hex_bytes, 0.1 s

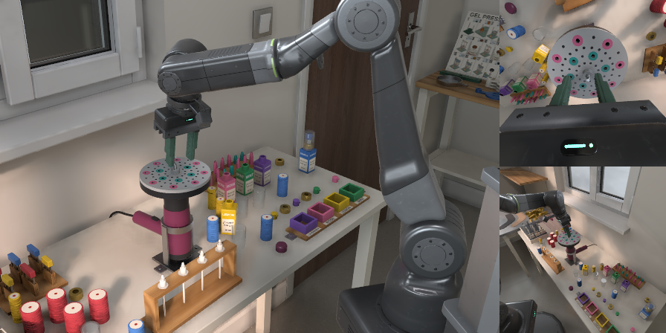R -138 557 1119, -10 99 14, -80 0 -60, 40. Base. Camera 831, 1 46 89, 100 -2 0

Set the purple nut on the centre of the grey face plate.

87C73A80180881D80CA3F800800800
